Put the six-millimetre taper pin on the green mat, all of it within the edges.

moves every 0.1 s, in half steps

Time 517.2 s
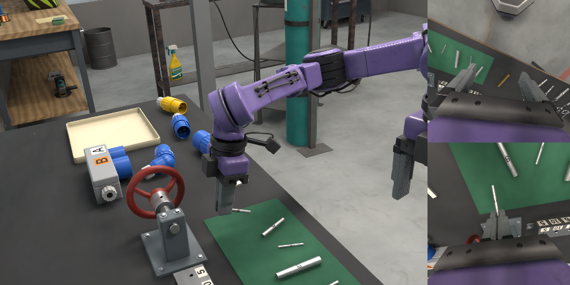C527 R493633430489599495537499407006e556584496 L566596372500600500558500419094e647521360

R522562502522500450500e487512398
R518554502520500452500e491510391
R514546501515500465500
R508536501
R504526502
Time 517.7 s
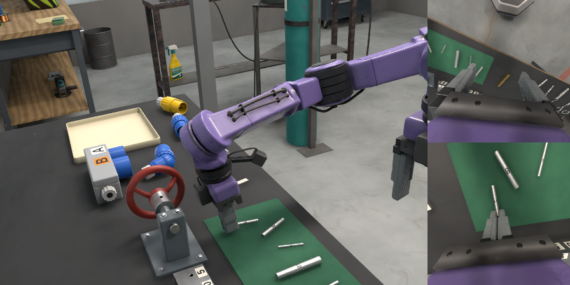C527 R495643430515599506536500407006e554586478 L566597372500600500558500419094e647522360

R502518502
hold
hold
hold
hold
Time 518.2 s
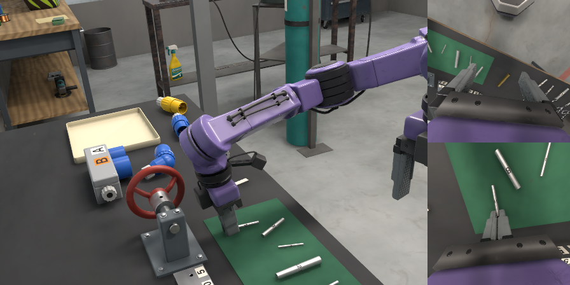C527 R496645431515599506537500407006e554587477 L566596372500600500558500419094e647522360

R500502500500500500514
hold
hold
hold
R500498498
R500484498
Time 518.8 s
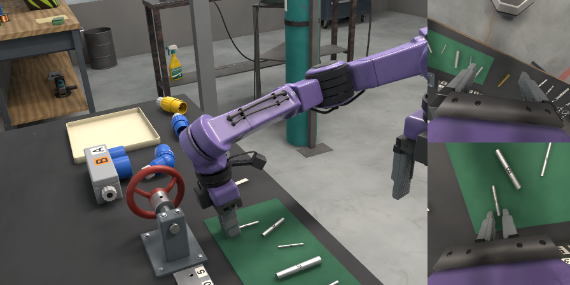C527 R496645431515599506537500407020e554587477 L566596372500600500558500419094e647522360

R502464498500500500514
R506432503
R516408505500500500514e495468530
R525390510e495462540
R531390513e496464542
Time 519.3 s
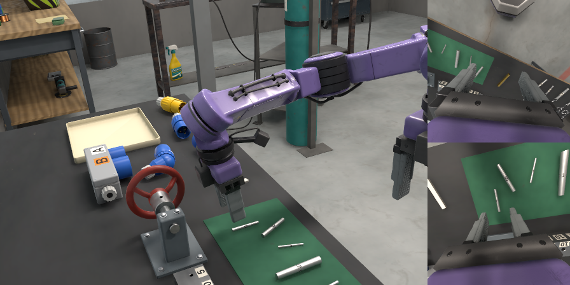C527 R497633431515599506537500407048e554582481 L566596372500600500558500419094e647521360

R533404515
R533426513
R523452510
R516476505500500498500
R506490503
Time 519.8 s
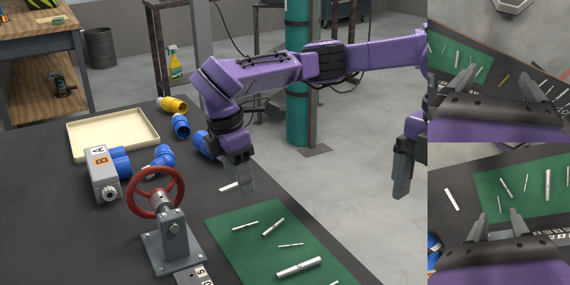C527 R503619433515599506537500407048e554577488 L566596372500600500558500419094e647521360

hold
hold
hold
hold
hold
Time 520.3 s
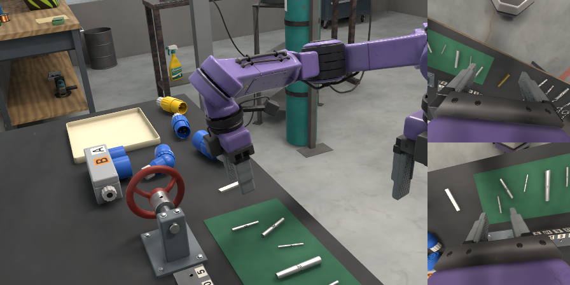C527 R503619433515599506537500407048e554577488 L566596372500600500558500419094e647521360

hold
hold
hold
hold
hold
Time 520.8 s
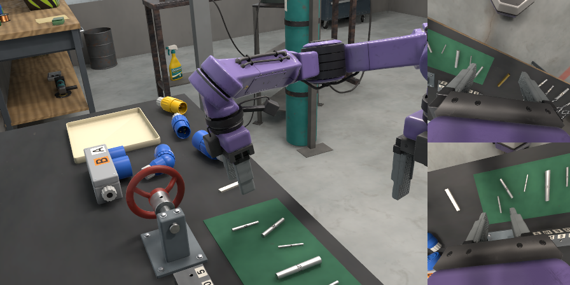C527 R503619433515599506537500407048e554577488 L566596372500600500558500419094e647521360

done
